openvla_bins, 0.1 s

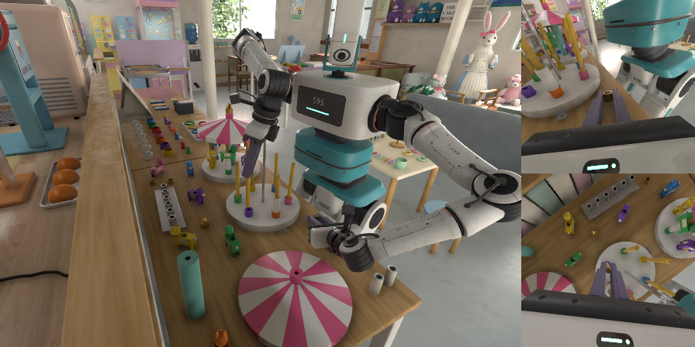R -37 -6 770, -27 80 54, 31 -46 84, 11. L 171 142 849, -17 -15 98, 99 -6 16, 20. Base. Camera 549, 2 -88 -48

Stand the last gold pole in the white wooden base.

128 128 128 128 128 128 0 128 128 128 128 128 128 1 128 128 128
